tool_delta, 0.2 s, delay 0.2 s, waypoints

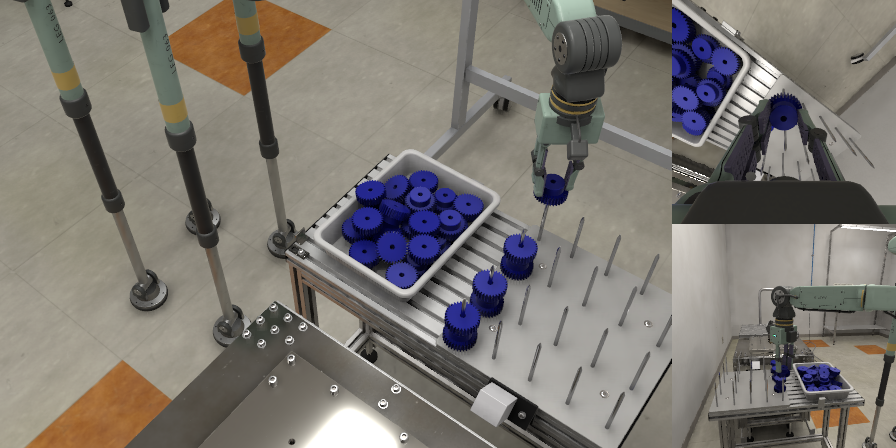R 298 857 826, 0 100 -1, 100 0 -5, 34. Base. Camera 1016, -3 75 66, 100 4 0

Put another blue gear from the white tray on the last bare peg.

R500500518501500501466 B499500500
